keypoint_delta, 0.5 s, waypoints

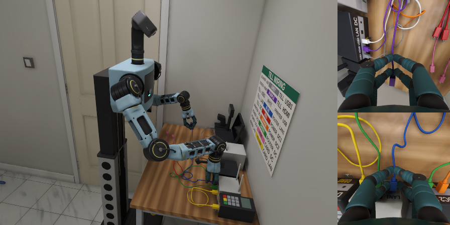R 262 751 832, 1 100 -1, 10 1 99, 0, tips 19 -4 131, 19 5 131, -19 13 131, -19 -14 130. L 193 663 1253, 33 94 -1, -94 33 3, 0, tips 18 5 131, 19 -7 131, -19 -10 132, -19 7 132. Base. Camera 798, 2 41 91, 100 -6 0

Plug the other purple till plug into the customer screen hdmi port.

R506498499502501500503501500t500530478i500460467m500459470r500540471 L491589563588456482586436489t501476485i500535475m500536475r500464474 B500500500
